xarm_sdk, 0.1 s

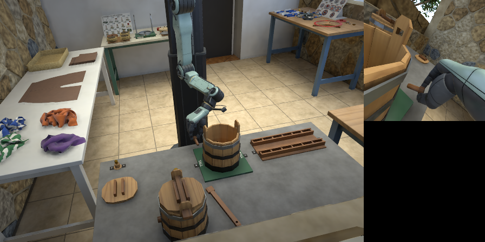R 491 28 90, 26 -17 -95, 48 -83 28, 8, tips 21 36 149, 21 73 150, 8 54 76, -13 51 67. Base. Camera 1584 55 935, -83 -7 -56, -3 100 -8
arm.set_servo_cartesian([490.9, 28.0, 89.7, 163.5, -7.8, 32.1])
arm.set_gripper_position(62)
arm.move_thumb(21.1, 36.3, 148.7)
arm.move_index(21.0, 73.2, 150.3)
arm.move_middle(8.4, 54.4, 75.8)
arm.move_ring(-13.4, 51.4, 67.4)
base.move(0.0, 0.0, 0.0)

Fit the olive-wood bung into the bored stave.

arm.set_servo_cartesian([463.4, 62.8, 84.1, 162.0, -13.4, 26.8])
arm.set_gripper_position(0)
arm.move_thumb(23.6, 54.5, 143.5)
arm.move_index(23.4, 56.3, 144.5)
arm.move_middle(8.4, 53.6, 76.5)
arm.move_ring(-13.4, 50.6, 67.9)
base.move(-0.1, 0.0, 0.0)
